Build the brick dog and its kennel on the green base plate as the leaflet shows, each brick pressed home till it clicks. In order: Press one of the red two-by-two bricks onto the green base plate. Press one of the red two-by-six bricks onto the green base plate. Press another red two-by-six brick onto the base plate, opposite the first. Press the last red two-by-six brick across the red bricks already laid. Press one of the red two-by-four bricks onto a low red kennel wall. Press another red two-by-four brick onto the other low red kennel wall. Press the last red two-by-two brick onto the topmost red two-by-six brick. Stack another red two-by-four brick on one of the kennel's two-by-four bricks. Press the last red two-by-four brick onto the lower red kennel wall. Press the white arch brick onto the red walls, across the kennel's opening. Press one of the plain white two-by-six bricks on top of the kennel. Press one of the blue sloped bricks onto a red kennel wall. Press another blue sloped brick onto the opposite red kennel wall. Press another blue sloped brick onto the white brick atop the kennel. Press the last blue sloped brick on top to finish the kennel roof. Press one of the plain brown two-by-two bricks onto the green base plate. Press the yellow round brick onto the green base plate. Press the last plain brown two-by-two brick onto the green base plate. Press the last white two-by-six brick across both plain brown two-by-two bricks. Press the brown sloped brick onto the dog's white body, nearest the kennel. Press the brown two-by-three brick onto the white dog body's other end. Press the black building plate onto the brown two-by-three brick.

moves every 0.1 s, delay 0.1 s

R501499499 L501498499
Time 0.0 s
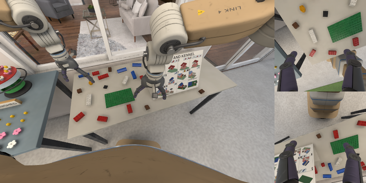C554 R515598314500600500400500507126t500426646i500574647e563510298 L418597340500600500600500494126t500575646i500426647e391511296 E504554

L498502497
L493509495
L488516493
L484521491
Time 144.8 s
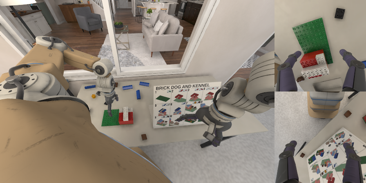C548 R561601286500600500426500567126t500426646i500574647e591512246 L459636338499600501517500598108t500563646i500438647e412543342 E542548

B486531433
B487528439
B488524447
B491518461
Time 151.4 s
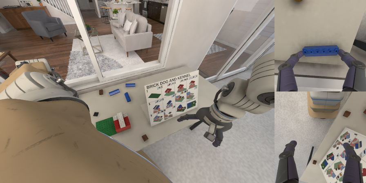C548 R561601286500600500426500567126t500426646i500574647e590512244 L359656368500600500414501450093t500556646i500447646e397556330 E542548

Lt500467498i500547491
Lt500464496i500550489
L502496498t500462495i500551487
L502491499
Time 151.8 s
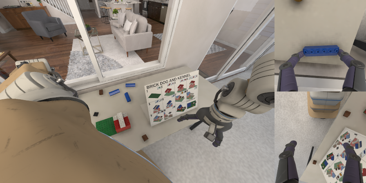C548 R561601286500600500426500567126t500426646i500574647e590512244 L359656368500600500414500450089t500555646i500450647e397556330 E542548

L501485500
L501483499i500552487e498478502
L507486498501499501500e494477499
L515490495500499500500e493483496
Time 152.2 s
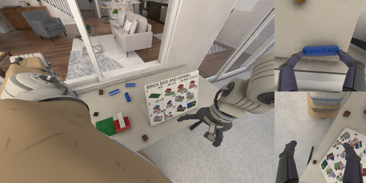C548 R561601286500600500426500567126t500426646i500574647e590512243 L359652369500600501414501450088t500554646i500449647e397550331 E542548

L518491495e496492496
L520492496e495495495
L523494497499501500500
L523496498
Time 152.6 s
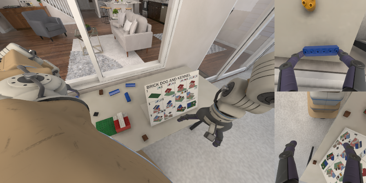C548 R561601286500600499426500567126t500426646i500574647e590512244 L364649368500600502414501449088t500554646i500450647e393544327 E542548

L514497499
hold
hold
hold
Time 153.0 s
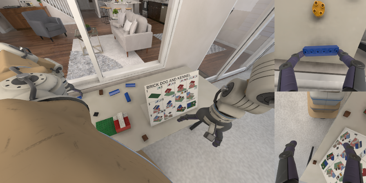C548 R561601286500600499426500567126t500426646i500574647e590512244 L371649368500600501414500450088t500554646i500450647e392543326 E542548

hold
hold
L500498499
hold
hold
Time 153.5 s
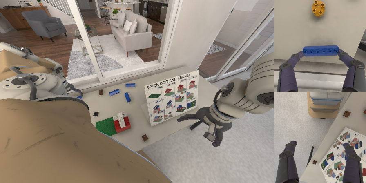C548 R561601286500600500426500567126t500426646i500574647e590512244 L371649368500600501414500450088t500554646i500450647e392543327 E542548

hold
B500500501
B500499504
B500499505
hold
B500499502
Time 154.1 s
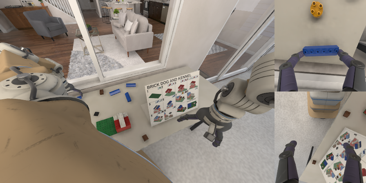C548 R561601286500600500426500567126t500426646i500574647e590512244 L371649368500600500414500450088t500555646i500450647e392543326 E542548

B500499503
B500499505
B501498506
B501498508
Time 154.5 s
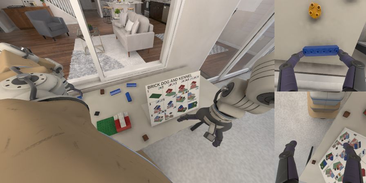C548 R561601286500600500426500567126t500426646i500574647e590512244 L371649368500600501414500450088t500554646i500450647e392543327 E542548

B500498509
B500497511
B501496512
B501496513
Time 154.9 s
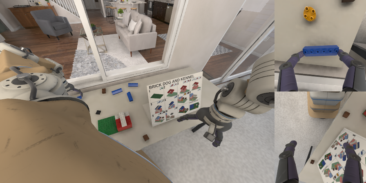C548 R561601286500600499426500567126t500426646i500574647e590512244 L371649368500600501414500450088t500554646i500450647e392543326 E542548

B501496515
B501496515
B501496516
B501496517
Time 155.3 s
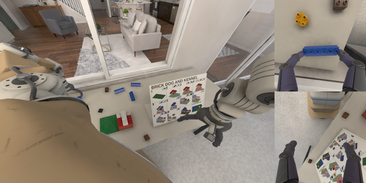C548 R561601286500600499426500567126t500426646i500574647e590512244 L371649368500600501414500450088t500554646i500450647e392543327 E542548

B501495517
B501495517
B501496517
B501496517
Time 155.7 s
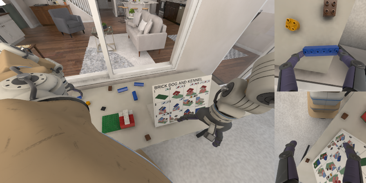C548 R561601286500600500426500567126t500426646i500574647e590512244 L371649368500600501414500450088t500555646i500450647e392543327 E542548

B501495517
B501495517
B501496516
B500496515
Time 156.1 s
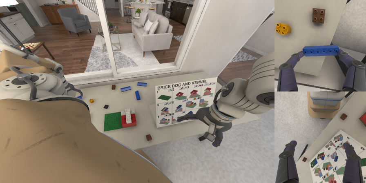C548 R561601286500600499426500567126t500426646i500574647e590512244 L371649368500600501414500450088t500555646i500450647e392543327 E542548

B500496515
B501496513
B501496512
B501497511
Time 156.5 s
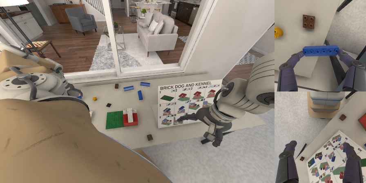C548 R561601286500600500426500567126t500426646i500574647e590512244 L371649368500600501414501450088t500555646i500450647e392543327 E542548

B501498510
B500498508
B500498507
B500499505
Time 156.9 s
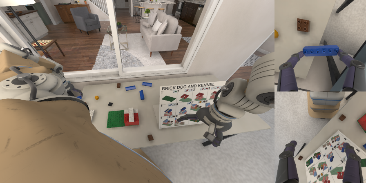C548 R561601286500600499426500567126t500426646i500574647e590512244 L371649368500600501414500450088t500555646i500450647e392543326 E542548

B500499504
hold
hold
B500500501
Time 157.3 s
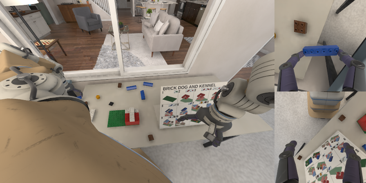C548 R561601286500600500426500567126t500426646i500574647e590512244 L371649368500600501414500450088t500555646i500450647e392543327 E542548

B500499503
B501499505
B501498506
B500498507
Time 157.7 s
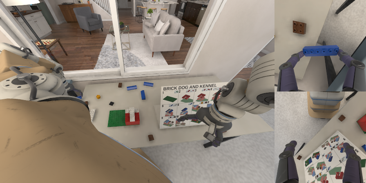C548 R561601286500600500426500567126t500426646i500574647e590512244 L371649368500600501414500450088t500555646i500450647e392543327 E542548

B500498508
B500498508
B500498508
B501498507
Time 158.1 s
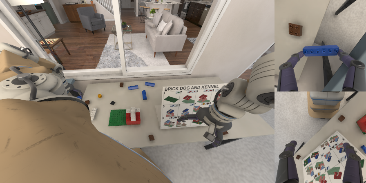C548 R561601286500600500426500567126t500426646i500574647e590512244 L371649368500600501414500450088t500555646i500450647e392543326 E542548

B501498507
B500498506
B500499504
B500499503
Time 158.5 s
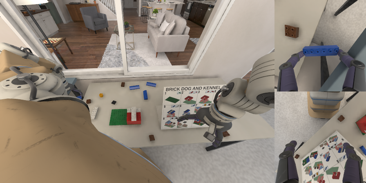C548 R561601286500600499426500567126t500426646i500574647e590512244 L371649368500600501414500450088t500554646i500449647e392543326 E542548

hold
hold
hold
L500498498
hold
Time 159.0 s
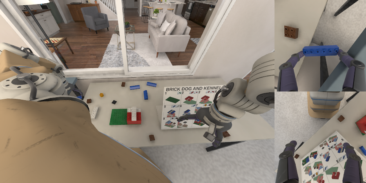C548 R561601286500600500426500567126t500426646i500574647e590512244 L372649368500600500414500450088t500554646i500449647e392543327 E542548

hold
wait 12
L505488499500504500500
L509476499500509500500
L511466497500513500500
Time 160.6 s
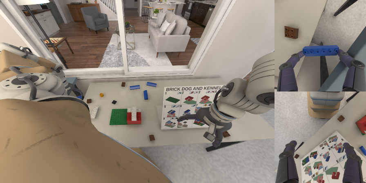C548 R561601286500600499426500567126t500426646i500574647e590512244 L372647368500600500413500452088t500554646i500449647e391543326 E542548

L514462495500516499500
L528468490499521499500
L543478485499524500500
L553487482500525500500
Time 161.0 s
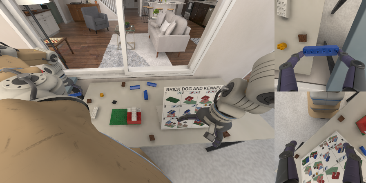C548 R561601286500600499426500567126t500426646i500574647e590512244 L380634366500600501403500474088t500554646i500449647e386538318 E542548

L557494482500526499500
L559497482499526499500e501504504
L561499481499526499500
L562499481499526499500
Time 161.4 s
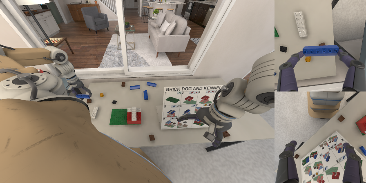C548 R561601286500600499426500567126t500426646i500574647e590512244 L404631359499600501401499512088t500554646i500449647e384537315 E542548

L563499481499526500500
L562498481499525500500
L561498482499525499500
L561499482499525499500
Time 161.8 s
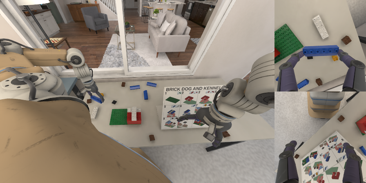C548 R561601286500600499426500567126t500426646i500574647e590512244 L430631352499600501413499549088t500554646i500449647e391539326 E542548

L561499481499525499500
L560499481500525499500
L560499481500525499500e557506534
L562498481499526499500e566495532
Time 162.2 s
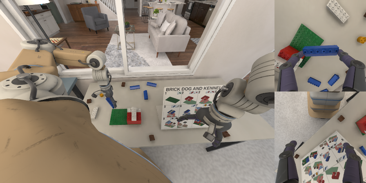C548 R561601286500600499426500567126t500426646i500574647e589512244 L454631345500600500434500575088t500554646i500449647e408544341 E542548

L561497482500525500500e571486526
L554498484500523500500e570481517
L549499485500521500500e561485508
L541499487500518499500e549493503
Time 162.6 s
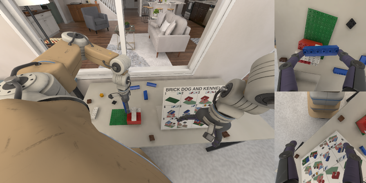C548 R561601286500600500426500567126t500426646i500574647e589512244 L483631337500600500471500596088t500554646i500449647e438539353 E542548

L534500489500514499500
L523504492500510499500
L513505494500508499500
L506503497
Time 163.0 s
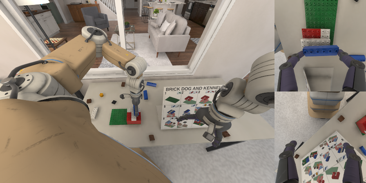C548 R561601286500600500426500567126t500426646i500574647e589512244 L497632333500600500493500600088t500554646i500449647e455538353 E542548

L502500499500501500500
hold
hold
hold
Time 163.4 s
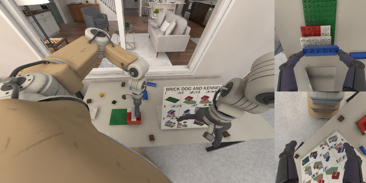C548 R561601286500600500426500567126t500426646i500574647e589512244 L499633332500600500497500600088t500554646i500449647e457538353 E542548

hold
L499499498
hold
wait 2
L503494494
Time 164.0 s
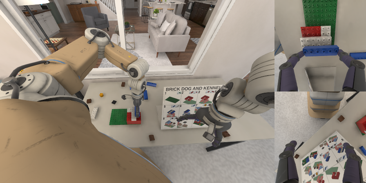C548 R561601286500600500426500567126t500426646i500574647e589512244 L499633332500600500497500600088t500554646i500449647e457539353 E542548

L506492490
L505497491500501500500
L503502494
L501502496
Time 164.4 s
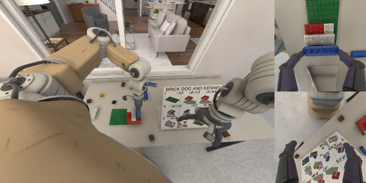C548 R561601286500600500426500567126t500426646i500574647e589512244 L500632329500600500498500600088t500554646i500449647e459538353 E542548

hold
hold
hold
L501505499
L502511499
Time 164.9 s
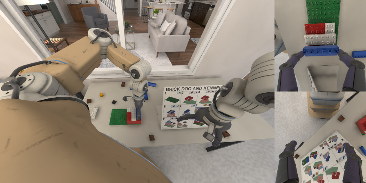C548 R561601286500600500426500567126t500426646i500574647e589512244 L501633329500600500498500600088t500554646i500449647e460539352 E542548

L501511498
L499509498
L499506499
L500503499
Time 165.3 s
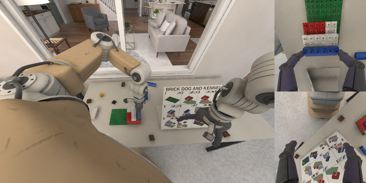C548 R561601286500600500426500567126t500426646i500574647e589512244 L501638329500600500498500600088t500554646i500449647e461542352 E542548

L500502498
L500501498t500462495i500551486
L500500499
hold
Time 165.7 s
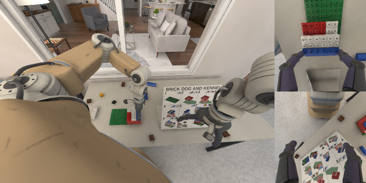C548 R561601286500600500426500567126t500426646i500574647e589512244 L501640329500600500498500600088t500554646i500449646e461543352 E542548

hold
L500502499
L500504499t500472498i500540493
L500501498t500490500i500514500
L500497498t500501500i500499501
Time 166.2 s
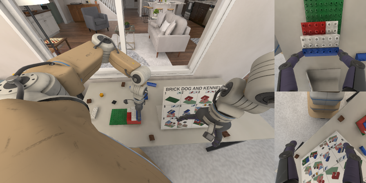C548 R561601286500600500426500567126t500426646i500574647e589512244 L501640329500600500498500600089t500554646i500449646e461544352 E542548

L500497499t500503500i500497500
L500495499t500505500i500495500
L501485499t500507500i500492500
L501477500t500504500
